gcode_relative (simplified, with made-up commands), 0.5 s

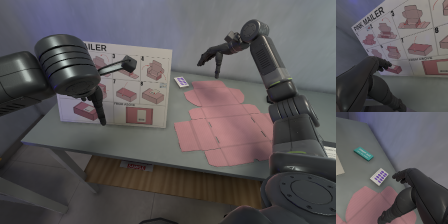R 545 -551 923, 0 17 -98, 100 2 0, 96, tips 15 -12 123, 21 106 124, 4 106 125, -13 107 122, -28 104 102. L 501 -49 937, 0 0 -100, -100 0 0, 96, tips 15 12 123, 21 -106 124, 4 -106 125, -13 -107 122, -28 -104 102. Base. Head -32 39. Camera 149 -49 1261, 54 -41 -73, -52 -85 9

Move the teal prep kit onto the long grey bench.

T1 G91 G1 X96.1 Y58.5 Z-48.3 A2.7 B-0.2 C1.7 S69.1
T1 M100 (thumb) 0.3 21.1 2.3
T1 M100 (index) -0.1 -15.1 2.3
T1 M100 (middle) 0.1 -11.8 0.0
T1 M100 (ring) 0.1 -15.0 0.0
T1 M100 (little) 1.0 -11.4 5.9
T2 G91 G1 X0.4 Y0.1 Z-0.2
M100 (base) 0.4 0.1 0.0
